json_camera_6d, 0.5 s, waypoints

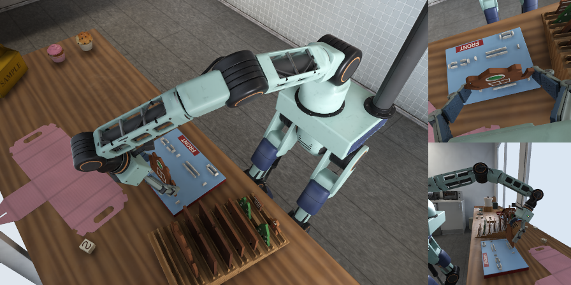R -151 91 922, 41 25 88, 63 61 -47, 131. Base. Camera 1690, 0 -62 -78
{"arm": {"position": [-0.151, 0.091, 0.922], "rotation": [0.658, -0.747, -0.094, 0.631, 0.615, -0.473], "gripper": 0.131}, "base": [0.000, 0.000, 0.000]}

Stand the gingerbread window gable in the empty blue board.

{"arm": {"position": [-0.151, 0.094, 0.927], "rotation": [0.649, -0.753, -0.109, 0.628, 0.611, -0.481], "gripper": 0.123}, "base": [-0.001, 0.000, 0.000]}
